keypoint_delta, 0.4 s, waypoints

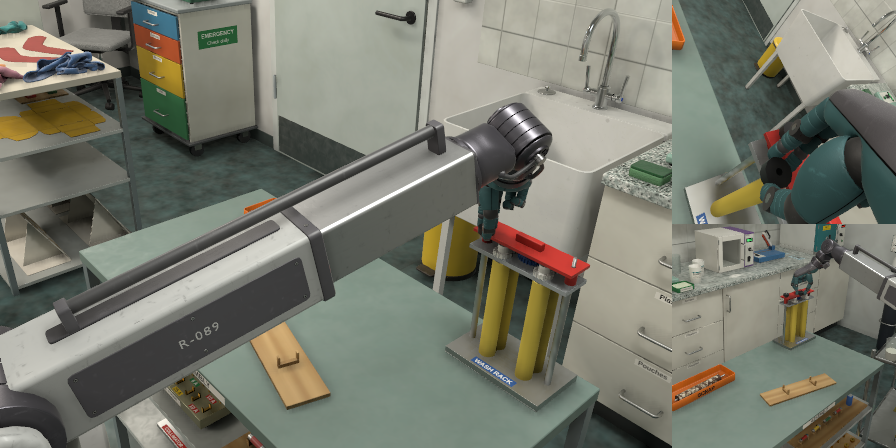R 253 529 940, 0 100 1, 21 -1 98, 19, tips 15 30 122, 24 64 123, 6 64 122, -8 29 64, -17 31 57. Base. Camera 818, 1 49 87, 100 -2 0

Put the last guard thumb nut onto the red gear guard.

R590476455506500512496500483t501515495i498490498m501494498r500500499l501500501 B500500500
